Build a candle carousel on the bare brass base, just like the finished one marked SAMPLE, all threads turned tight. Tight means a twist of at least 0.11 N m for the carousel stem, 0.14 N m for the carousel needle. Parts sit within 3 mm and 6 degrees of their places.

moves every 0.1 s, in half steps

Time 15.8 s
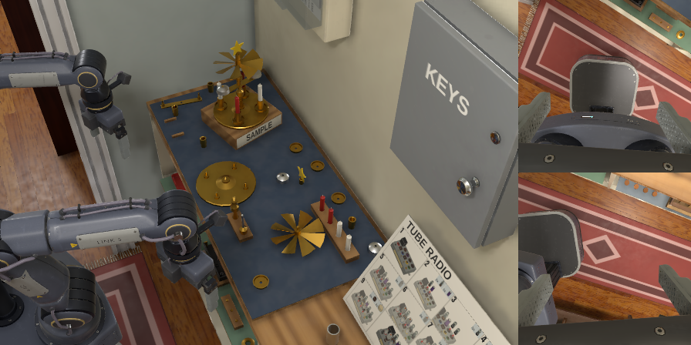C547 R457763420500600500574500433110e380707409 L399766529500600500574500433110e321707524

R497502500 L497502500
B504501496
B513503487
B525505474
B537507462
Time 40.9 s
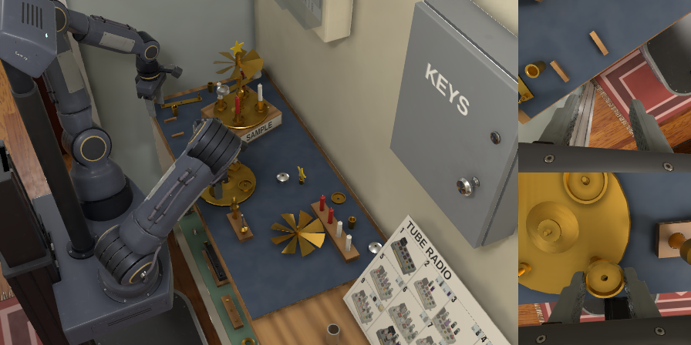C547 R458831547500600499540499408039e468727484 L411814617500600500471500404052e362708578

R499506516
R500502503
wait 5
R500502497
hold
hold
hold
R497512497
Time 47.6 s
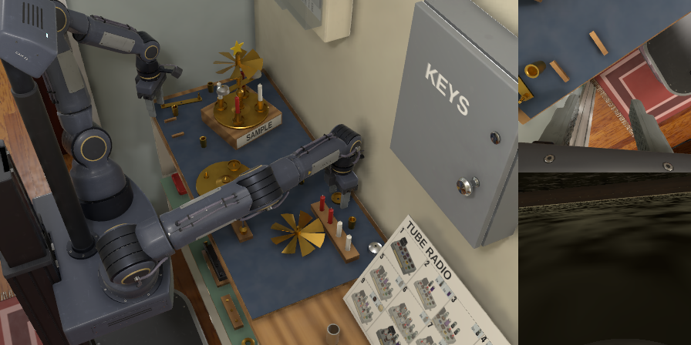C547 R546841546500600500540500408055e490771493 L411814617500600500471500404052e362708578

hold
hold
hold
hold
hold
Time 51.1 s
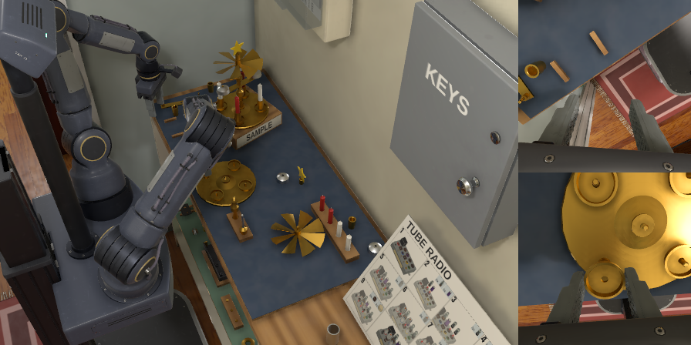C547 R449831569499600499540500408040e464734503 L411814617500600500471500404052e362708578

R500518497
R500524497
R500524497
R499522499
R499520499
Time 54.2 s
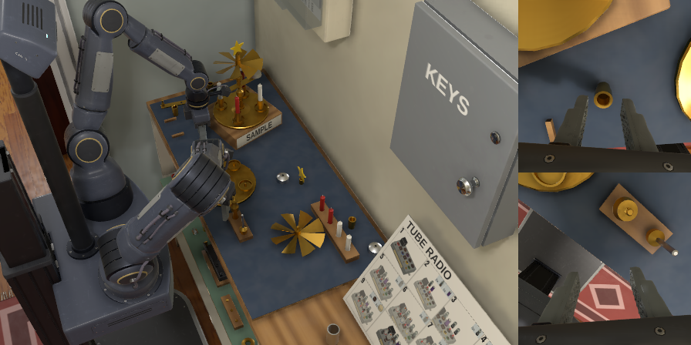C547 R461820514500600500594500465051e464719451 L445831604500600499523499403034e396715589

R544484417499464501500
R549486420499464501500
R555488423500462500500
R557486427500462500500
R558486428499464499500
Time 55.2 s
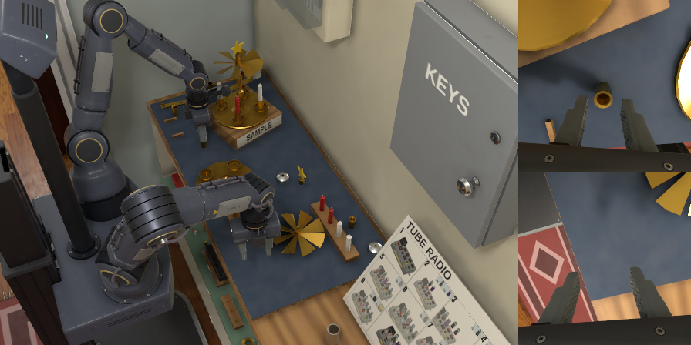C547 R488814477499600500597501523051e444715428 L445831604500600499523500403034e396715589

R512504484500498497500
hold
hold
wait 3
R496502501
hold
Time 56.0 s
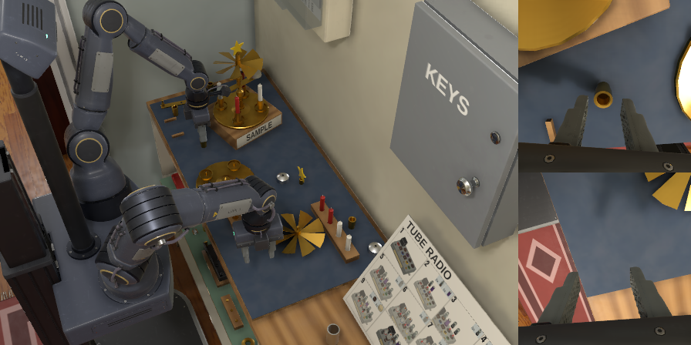C547 R489814476500600500597500523051e443715428 L445831604500600499523500403034e396715589

hold
R499500501
hold
L499504501
L499518501
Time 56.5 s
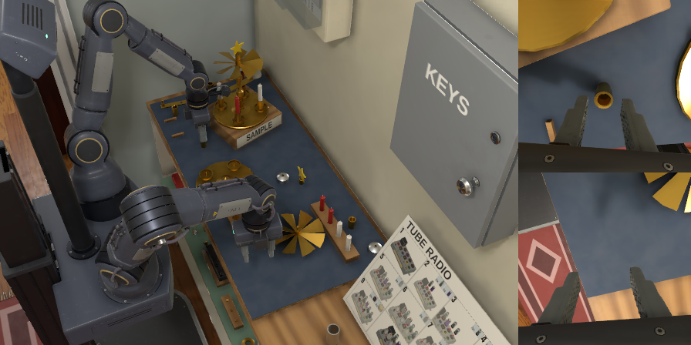C547 R489814477500600500597500523051e443715428 L445831604500600499523500403034e396715590

L499530501503500500500
L499532501
L500526500
L499514499
hold
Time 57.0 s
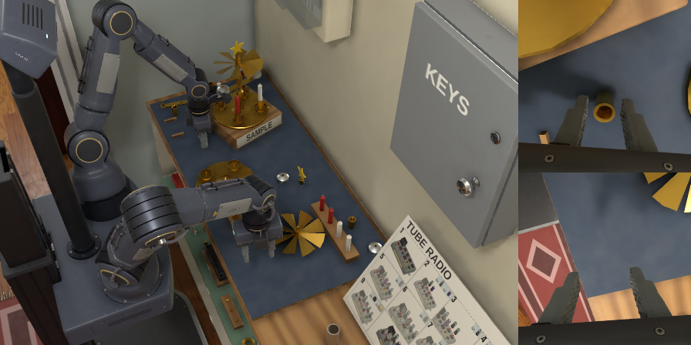C547 R489814477500600500597500523051e443715428 L445837604499600501523501403034e401717591

hold
hold
L499502501500500500479
hold
L499502499
hold
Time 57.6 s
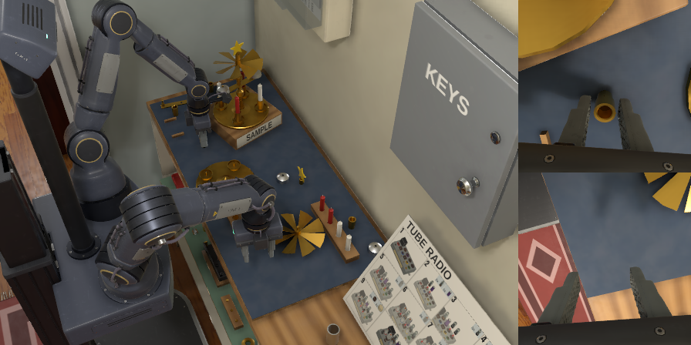C547 R489814477500600500597500523051e443715428 L446837604499600501523501403022e401717591

hold
hold
L497500500
L497488500
L499474499500500500490
L501472493
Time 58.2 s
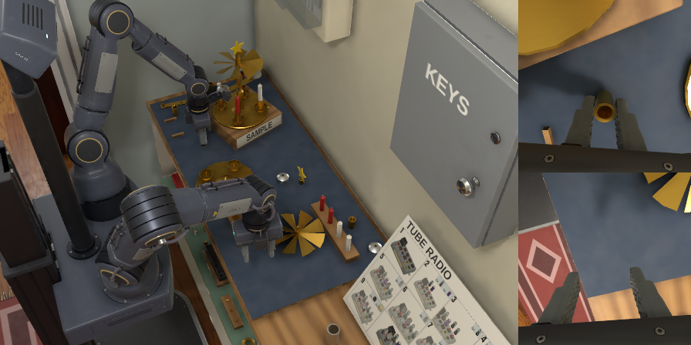C547 R489814477500600500597500523051e443715428 L445834604499600501523501403020e398716590

L501478484
L502482466
L505484446
L507486429
L507486418
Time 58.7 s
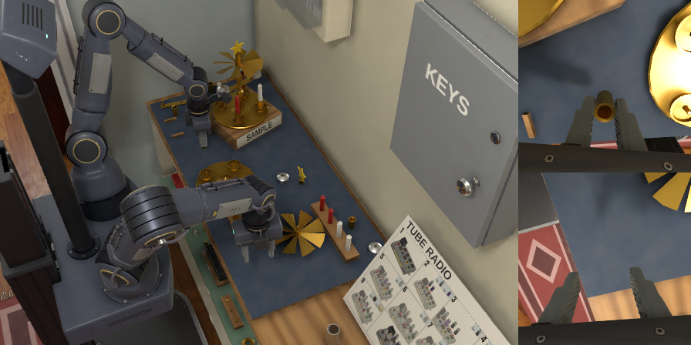C547 R489814476500600500597500523051e443715428 L447829595499600501523501403020e396713585

L507488415
L507492423
L507496432
L505498443
L502502458500500500500
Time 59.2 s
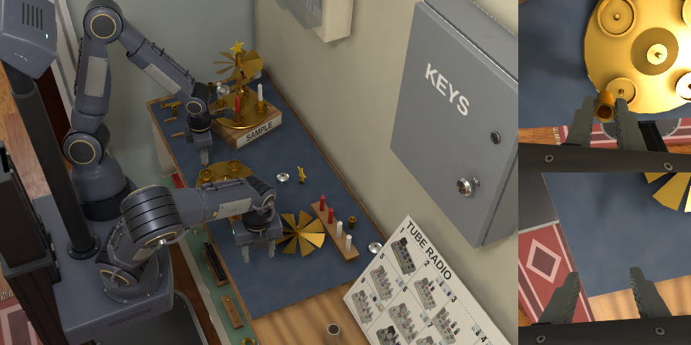C547 R489814476500600500597500523051e443715428 L449826573499600501523501403020e397711579

L501506473
L500506486
hold
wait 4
L499500501
hold
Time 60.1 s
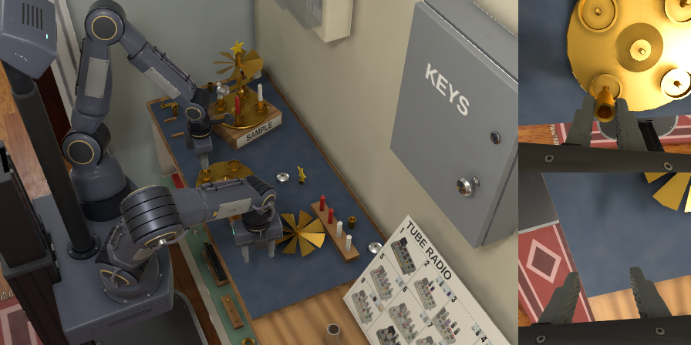C547 R489814476500600500597500523051e443715428 L449827569499600501523501403020e399711578

hold
hold
L500512500
L500522500
L500524500
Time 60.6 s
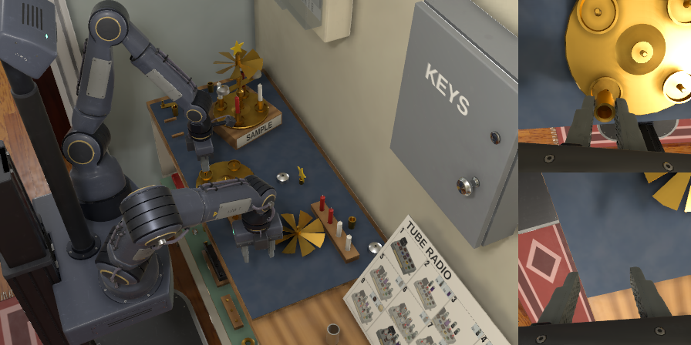C547 R489814476500600500597500523051e443715428 L450829569499600501523501403020e401711577

L499522499
L497520500499500499500
L497516500
L497510500
hold
hold
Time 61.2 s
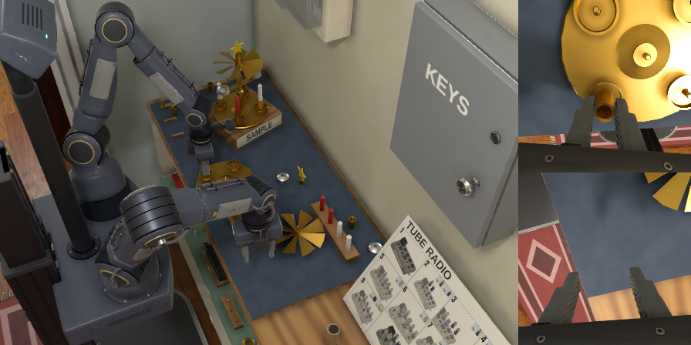C547 R489814476500600500597500523051e443715428 L450833569500600500523500403020e404713578

L499504499501500499514
hold
L499504499500500500500
L499504501
hold
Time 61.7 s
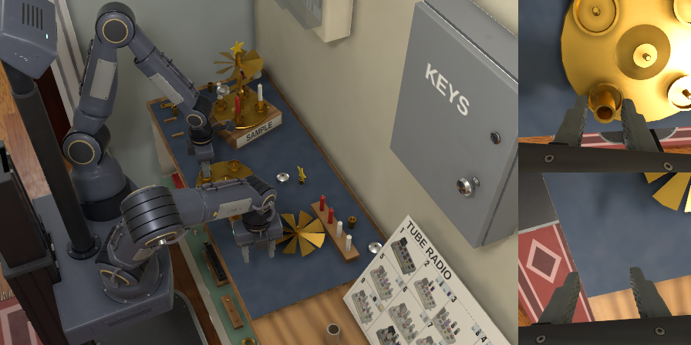C547 R489814476500600500597500523051e443715428 L450833569500600501523501403034e405713577

R497502500
L499492499
L499474499
L497466503
L493472507500498500500
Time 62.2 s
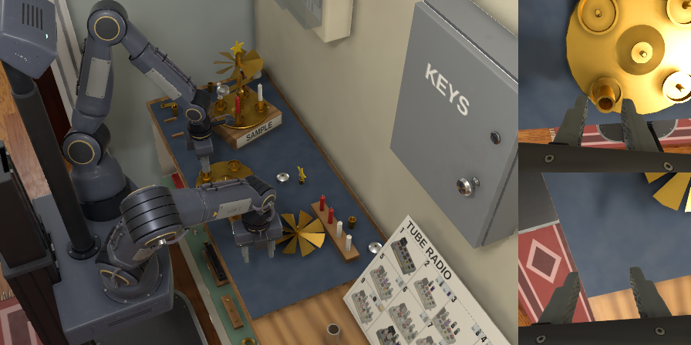C547 R489814476500600500597500523051e443715428 L450828569500600501523501403034e400711578

L489484520500496500500
L482494541500496500500
L473500563500494500500
L463502581500492500500
L458502593500490500500
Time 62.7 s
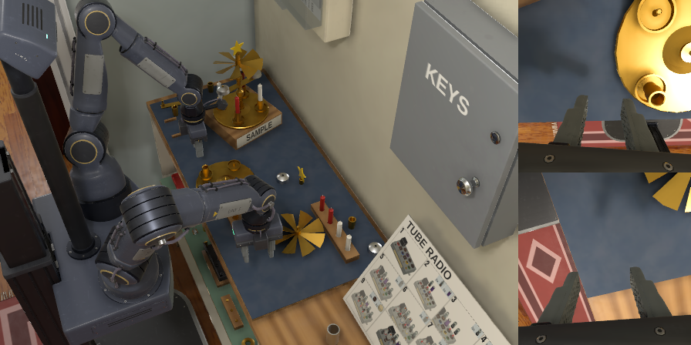C547 R489814476500600500597500523051e443715428 L443826585500600500529500404034e392710582

L457504600500490500500
L457504603500488500500
L457504603500488500500
L457506600500490500500
L454506603501490499500
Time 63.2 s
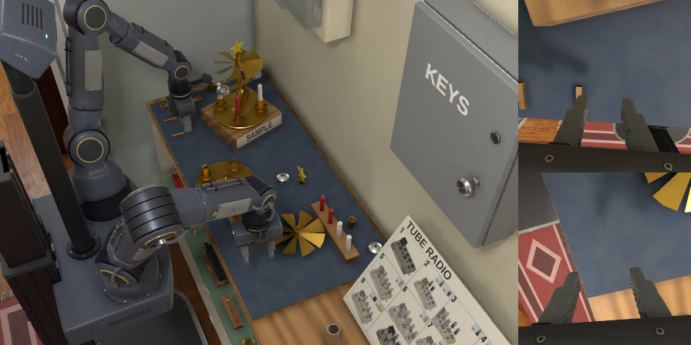C547 R489814476500600500597500523051e443715428 L432827613500600499539499408034e385712588

L457506600503490500500
L458506598501490501500
L461510590500490500500
L466512576500492500500
L473514560500494500500
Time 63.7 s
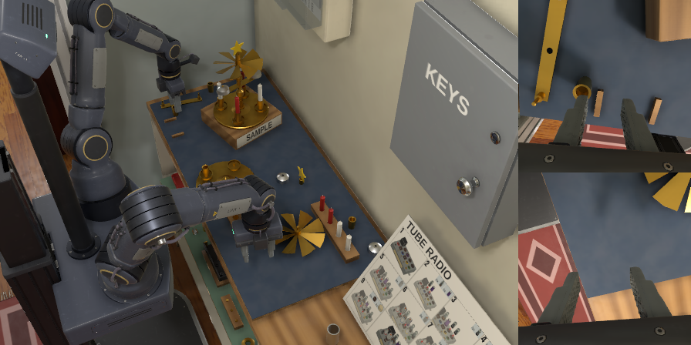C547 R489814477500600500597500523051e443715428 L421829638500600499546499411034e386716595

L481516540
L488514524503498500500
hold
L499502501
hold
L499502499
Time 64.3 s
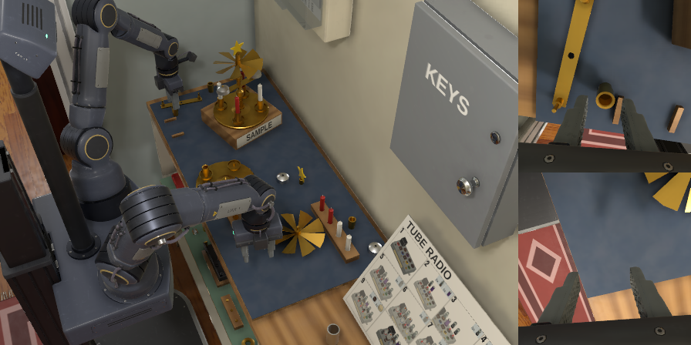C547 R489814477500600500597500523051e443715428 L420831642500600500547500412034e387718598

hold
hold
L500500497
hold
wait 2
L499516499
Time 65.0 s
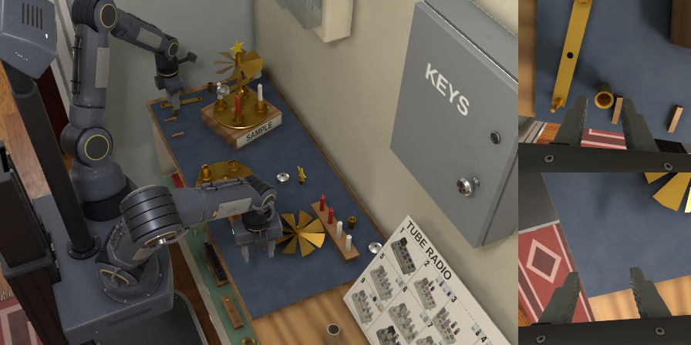C547 R489814477500600500597500523051e443715428 L420831642500600500547500412034e387718598

L500530500
L500532500
L497524500
L497514497
L499506499
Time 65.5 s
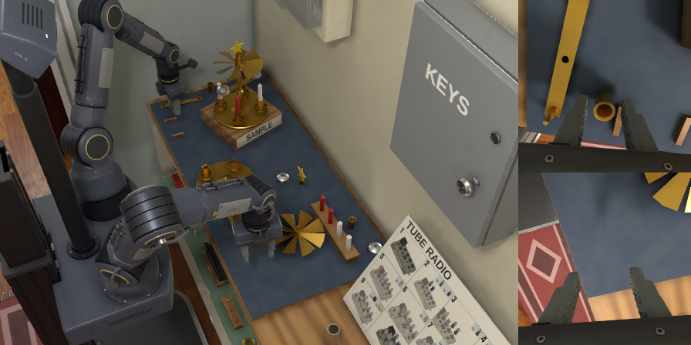C547 R489814477500600500597500523051e443715428 L420837642500600500547500412034e390720601

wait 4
L499500501
hold
hold
hold
L499502499499500501478
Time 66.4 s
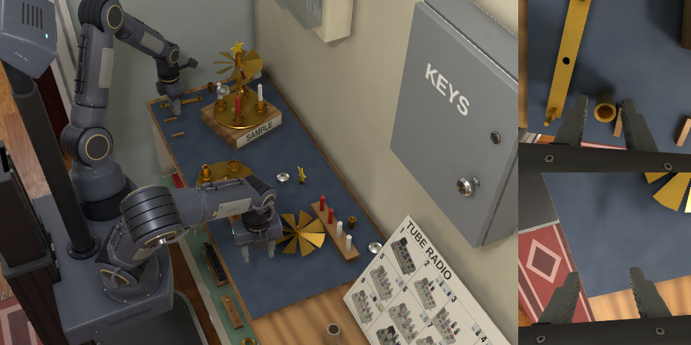C547 R489814477500600500597500523051e443715428 L420837643500600500547500412034e390720601

hold
hold
hold
hold
hold
L499492499
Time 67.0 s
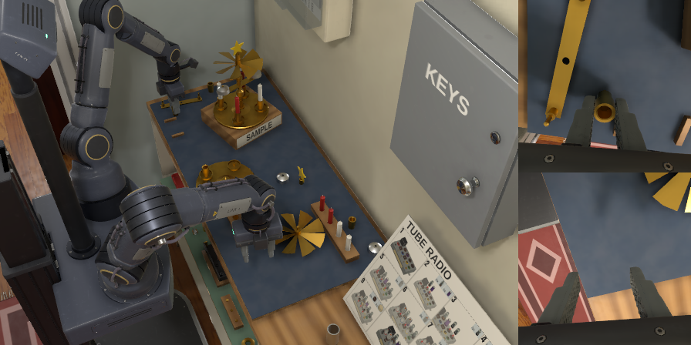C547 R489814477500600500597500523051e443715428 L420837642499600500547500412020e390721601

L499478499501500499490
L501472493
L507476484
L518480467
L529486447
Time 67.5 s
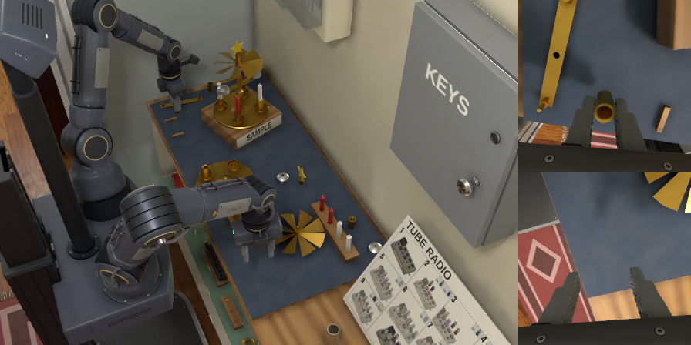C547 R489814477500600500597500523051e443715428 L423830637500600500548500412020e387717597

L538490429
L548492413
L555492406
L558494406
L562494407
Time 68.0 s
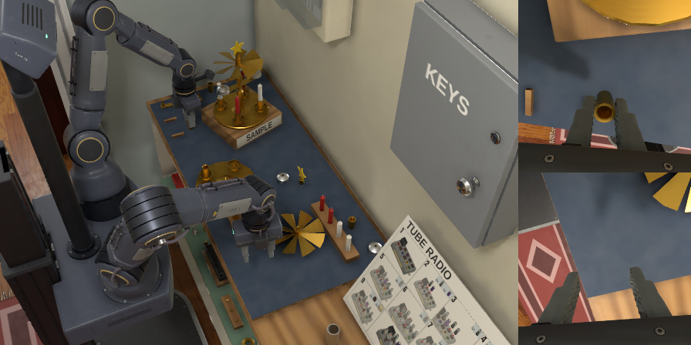C547 R489814477500600500597500523051e443715428 L437828613500600501548501412020e390713589

L565494410
L568496415
L571496421
L576494421
L572494428
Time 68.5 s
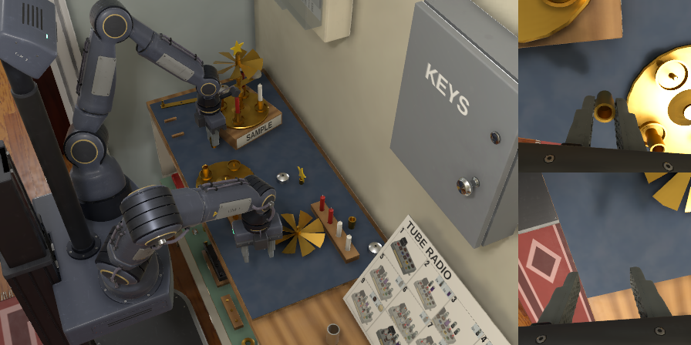C547 R489814476500600500597500523051e443715428 L457826591500600500548501412020e401713583

L567498434
L556500445
L544502457
L532506470
L519508483
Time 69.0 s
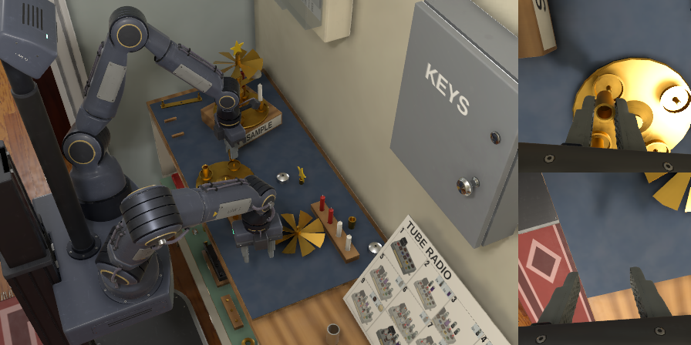C547 R489814476500600500597500523051e443715428 L469826579500600500548500412020e412716577

hold
hold
hold
hold
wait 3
L497510500
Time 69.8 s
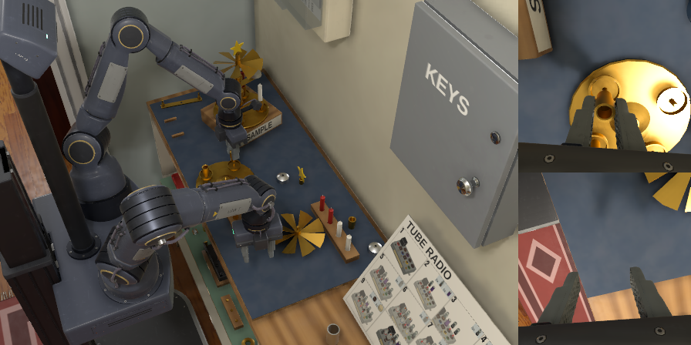C547 R489814476500600500597500523051e443715428 L470827578500600500547500412020e413716577

L497520500
L497524500
L497522500
L497520500
L497516500
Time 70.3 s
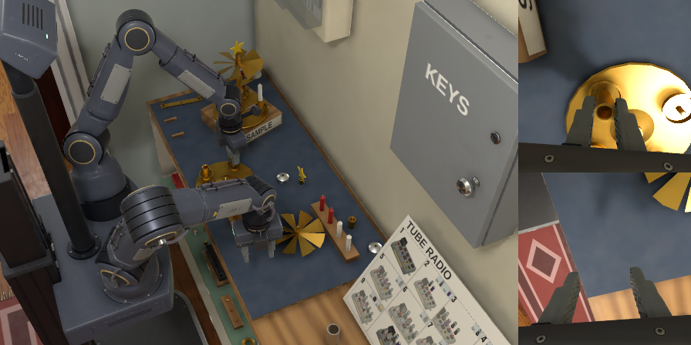C547 R489814476500600500597500523051e443715428 L470832578500600500547500412020e416718577

hold
hold
R497502500500500500482 L497502500500500500510
hold
hold
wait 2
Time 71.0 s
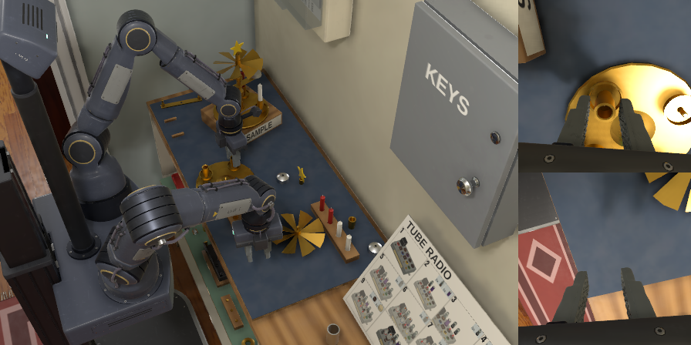C547 R489814476500600500597500523033e443715428 L470833578500600500547500412030e416719577

hold
R501500501 L499500501
R511490508500496500500 L499484501
R522482518500492500500 L499466501
R540482530500490500500e542520496 L499464499500504500500
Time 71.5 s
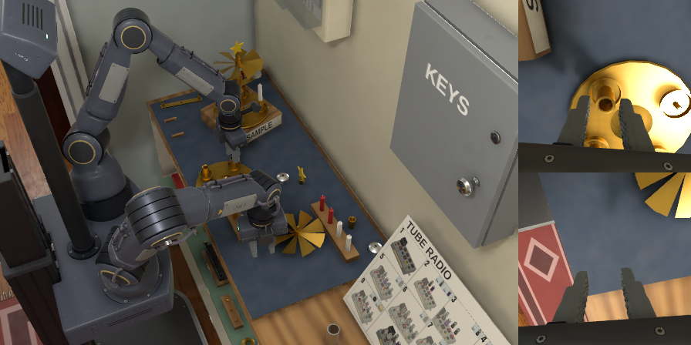C547 R493811479500600500596500527033e445716428 L470828578500600500547500412030e414717577

R557488541500488500500e566534500 L494470503500508500500
R572492550500486500500e581542511 L482478510500510500500
R577494555499484499500 L466482520500512500500
R579498559499482499500 L445484534500518500500
R579500559501482499500 L430484544500522500500
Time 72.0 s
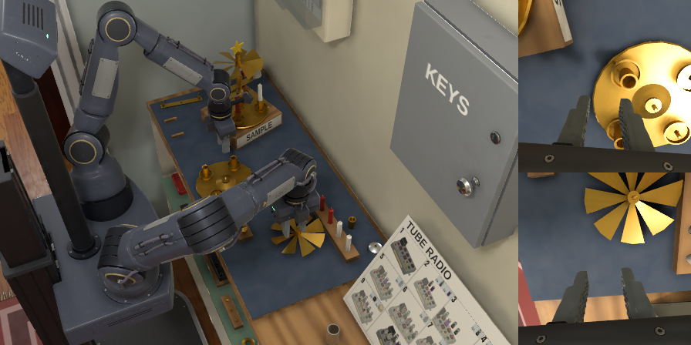C547 R514809494499600500591501541033e467727432 L461822584500600500535500406030e404713580

R582500559501482499500 L417482551500526500500
R580502558501482499500 L415484554500528500500
R580506558500484497500 L410486555500530500500
R580512558500484497500e555558570 L412486554499528501500
R579522557501482499500e552564575 L410486555500528503500
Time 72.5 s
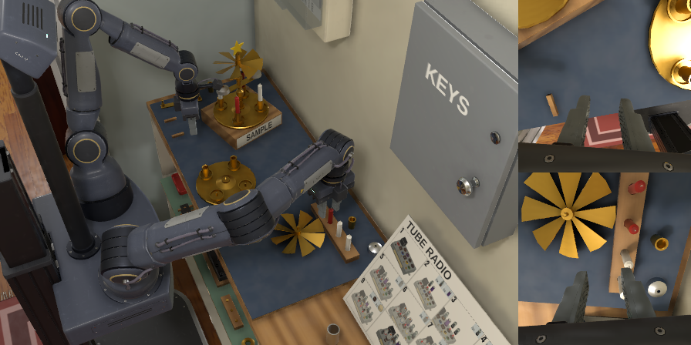C547 R537811510499600500583501556033e485742448 L438817599500600499509499400030e382709584

R577532552500482500500e544566581 L410486555501530501500
R569546547500484497500e535566579 L410486555500530500500
R553558537500484497500 L417490551500526500500
R539562526500486497500 L426492545501524501500
R524558515501490499500 L438494538501520501500
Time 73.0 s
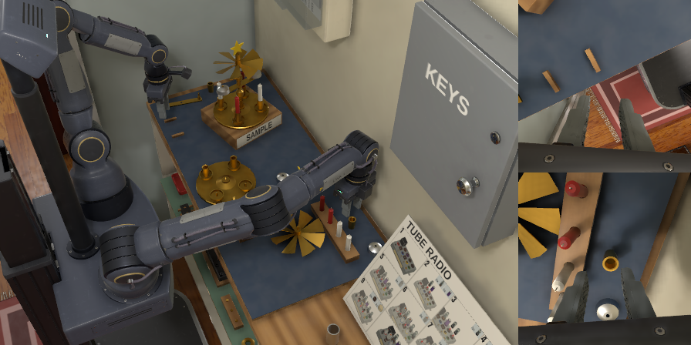C547 R552824521499600499574501567033e494760468 L416814613500600500483500401030e365708580

R511548505501494499500 L455500529500512500500
R503538500 L468504519
R500522500501498499500 L483504509
L494502503501500501500
hold
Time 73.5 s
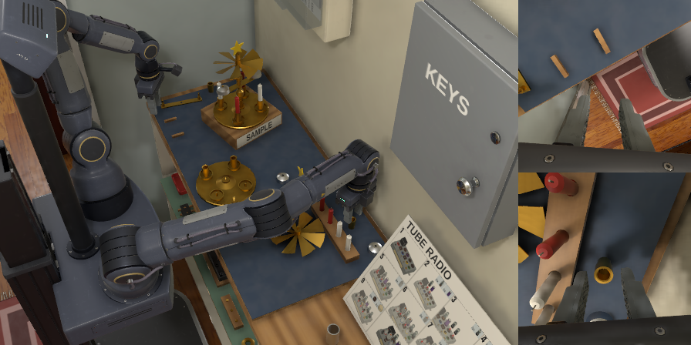C547 R553831521499600500572501569033e495765469 L410814617500600500480500402030e362708578

L500502497
hold
hold
R499500496
L500502497
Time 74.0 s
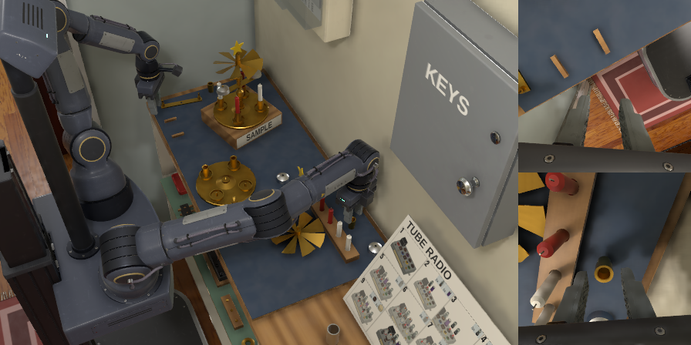C547 R553831521499600500572500569033e495765469 L411814617500600500480500402030e362708578

hold
hold
hold
R497516500499500499500
R497530500
R497532497
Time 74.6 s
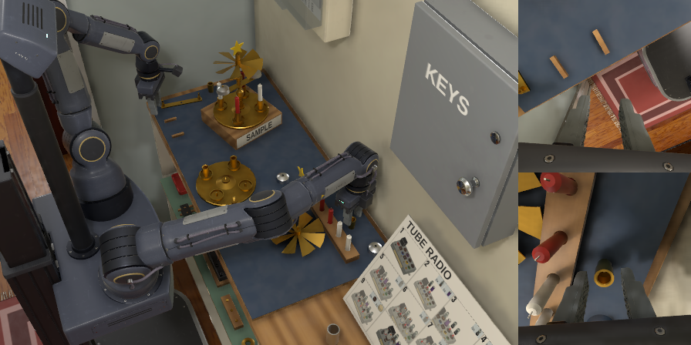C547 R553834521500600499572501569033e495766469 L411814617500600500480500402030e362708578

R497524497
R499514499501502499500
hold
R499500499500500500500
hold
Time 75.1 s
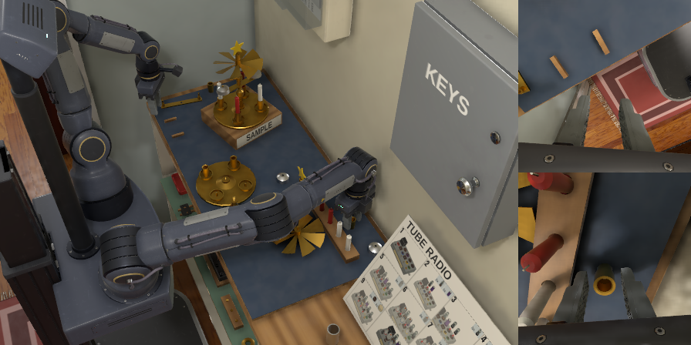C547 R553837521500600500573500568033e496767468 L411814617500600500480500402030e362708578

hold
R499500499500500500479
hold
hold
hold
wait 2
